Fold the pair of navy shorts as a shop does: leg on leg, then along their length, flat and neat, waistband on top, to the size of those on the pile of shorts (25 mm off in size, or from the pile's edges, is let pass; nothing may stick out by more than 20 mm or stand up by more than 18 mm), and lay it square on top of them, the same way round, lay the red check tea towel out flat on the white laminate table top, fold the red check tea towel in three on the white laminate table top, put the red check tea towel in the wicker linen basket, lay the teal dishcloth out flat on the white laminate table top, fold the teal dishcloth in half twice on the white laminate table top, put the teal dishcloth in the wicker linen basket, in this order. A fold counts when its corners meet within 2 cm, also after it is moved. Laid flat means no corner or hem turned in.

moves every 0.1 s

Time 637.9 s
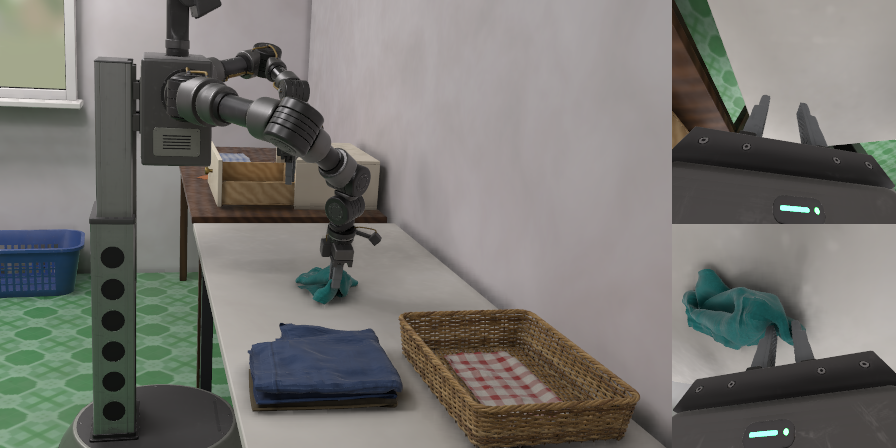C514 R513653709494596526521527406022e485549651 L474623871500600499486499401039e447528919

R500499500499500500507
R500499500499500500500
R500499500498500500521
R500499500
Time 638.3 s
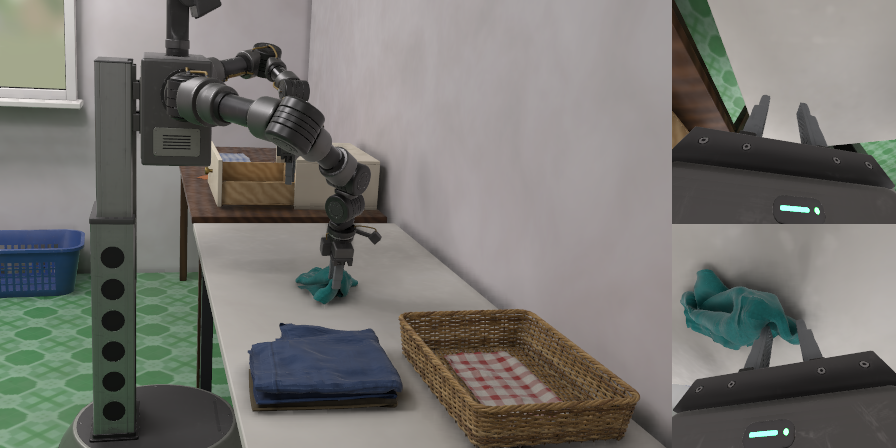C514 R513652709494597524521525405039e486549652 L474623871500600499486499401039e447528919

R500497501499500499508
R499491501497500499500
R499485502495500499500
R499478504493500498500
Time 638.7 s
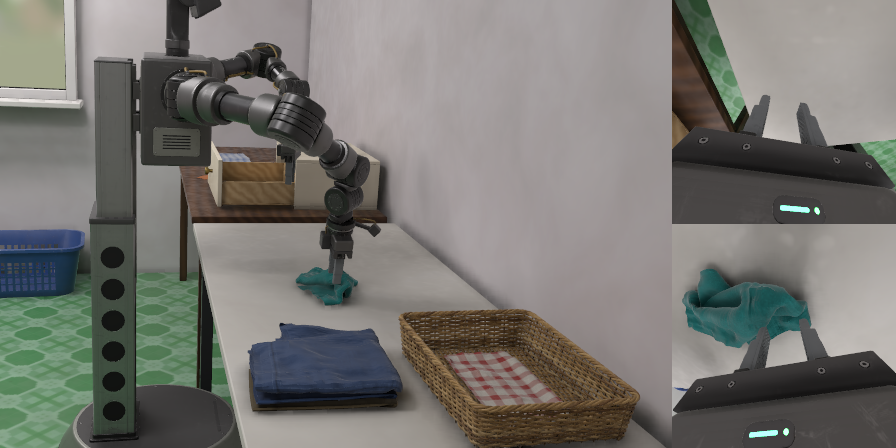C514 R513649709496598520521521405042e487547653 L474623871500600499486500401039e447528919

R498473506493500498504
R498473508494500499500
R498478510494502499500
R497485516495506500500e515488520
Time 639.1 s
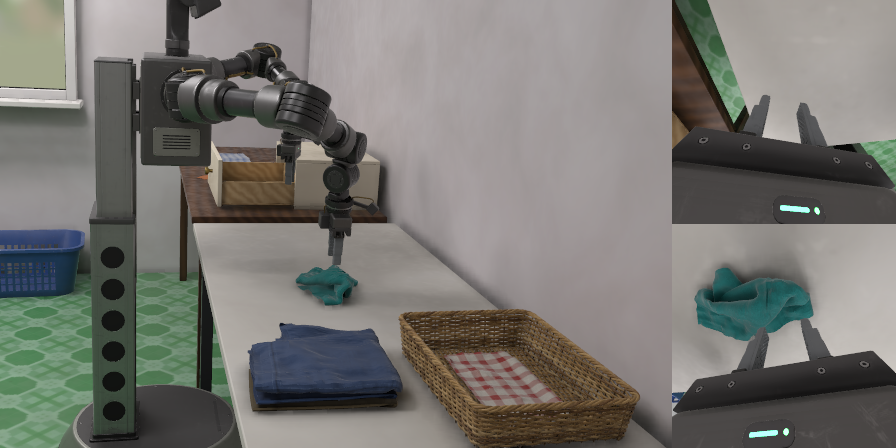C514 R512638713499599510519510402046e490541656 L474623871500600499486500401039e447528919

R497490523496511500500e518489524
R497492530496513500500
R496493536497513500500
R496494541497513500500
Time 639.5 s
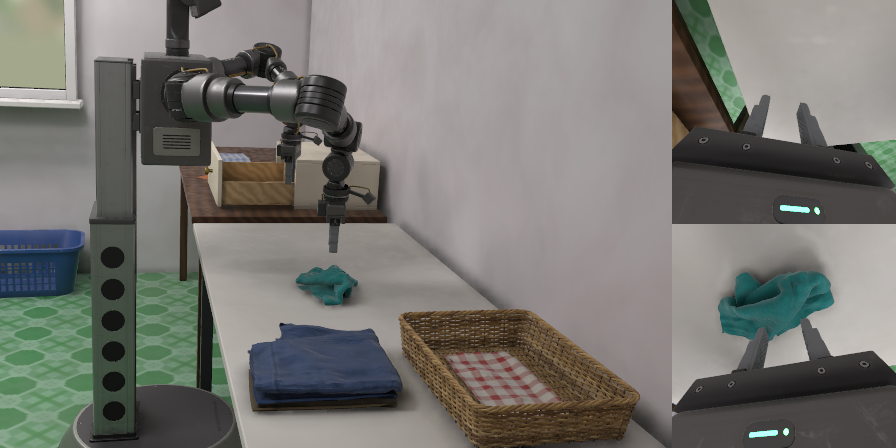C514 R511634727500600506501506400046e498537668 L474623871500600499486500401039e447528919

R496495544497513500500
R496497544497513500500
R497497542497513500500e518496549
R497499538498512500500e514497544
